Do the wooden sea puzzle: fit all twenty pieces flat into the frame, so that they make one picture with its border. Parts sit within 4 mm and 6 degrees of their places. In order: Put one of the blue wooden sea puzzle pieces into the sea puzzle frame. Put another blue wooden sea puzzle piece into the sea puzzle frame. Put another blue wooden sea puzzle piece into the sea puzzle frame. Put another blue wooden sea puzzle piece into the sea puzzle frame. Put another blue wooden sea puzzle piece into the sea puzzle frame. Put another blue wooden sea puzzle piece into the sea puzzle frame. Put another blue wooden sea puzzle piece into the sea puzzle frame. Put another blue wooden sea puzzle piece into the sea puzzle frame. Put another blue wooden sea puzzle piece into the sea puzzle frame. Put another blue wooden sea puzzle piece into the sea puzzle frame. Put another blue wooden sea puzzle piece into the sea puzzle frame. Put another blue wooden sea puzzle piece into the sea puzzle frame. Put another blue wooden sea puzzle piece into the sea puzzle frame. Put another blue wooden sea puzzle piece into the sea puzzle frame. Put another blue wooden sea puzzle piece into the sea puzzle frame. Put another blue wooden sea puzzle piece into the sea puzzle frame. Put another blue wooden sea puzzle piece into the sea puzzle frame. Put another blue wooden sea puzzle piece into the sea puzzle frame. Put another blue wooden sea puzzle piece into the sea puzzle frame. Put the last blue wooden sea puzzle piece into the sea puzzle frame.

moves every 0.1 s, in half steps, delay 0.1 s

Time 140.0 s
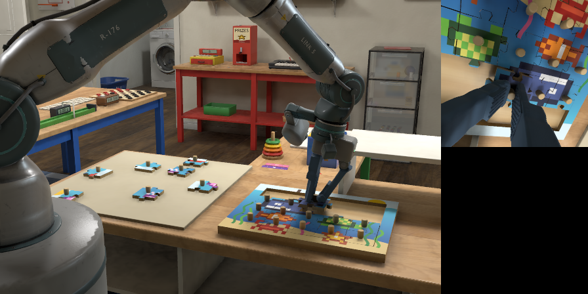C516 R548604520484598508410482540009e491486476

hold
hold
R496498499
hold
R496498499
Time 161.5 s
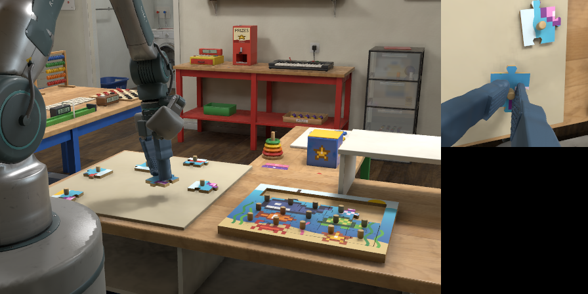C516 R464599542510599491569487429010e440460494

R611498463500586500500
R613500462500588498500
R613498462500586498500
R611498463498586498500
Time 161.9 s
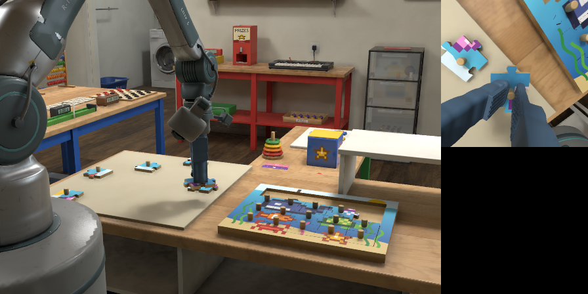C516 R489599535501599486510486402010e454464491

R609498465498586498500
R609498465498586498500
R609498467500586498500
R609498467500586498500
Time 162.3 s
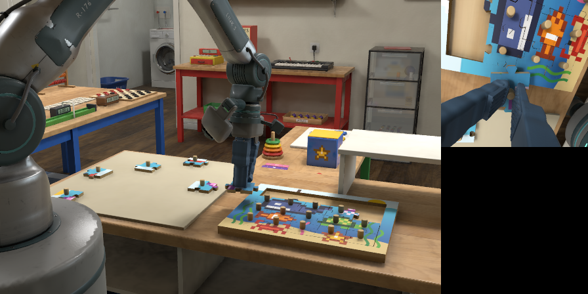C516 R512599527492599486451484414010e469470487

R609498467500586500500
R609498467500586500500
R609498467502586498500
R610498469500586498500
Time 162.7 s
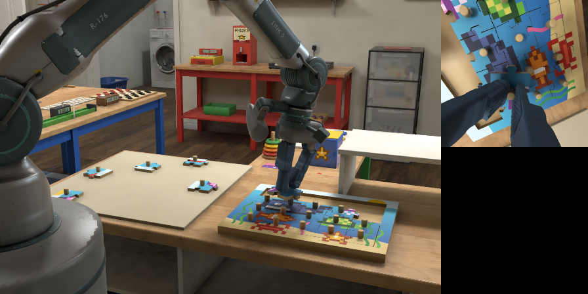C516 R535599521484599493410483459010e483478481

R610498469500586498500
R610500469500586498500
R600502471502578498500
R587504476502568498500
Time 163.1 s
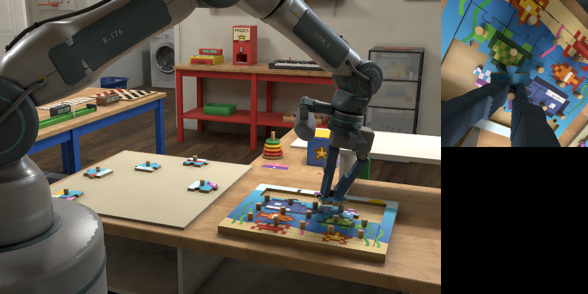C516 R558599514483598503403482519010e495490474

R565510481502552498500
R544518488502538498500
R523524493500520498500
R510522498500510498500
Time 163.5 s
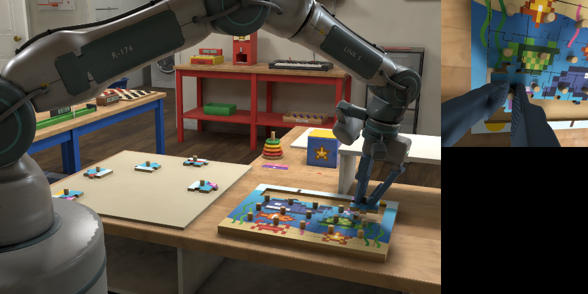C516 R573601510485598510418482555010e502499469

R500514500
R498502498
hold
hold
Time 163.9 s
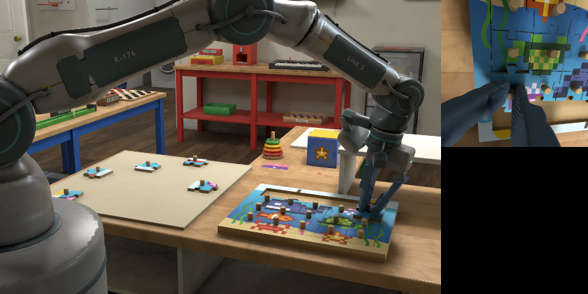C516 R575605509486598510421483558010e503502469

hold
hold
R496496501
R494496501
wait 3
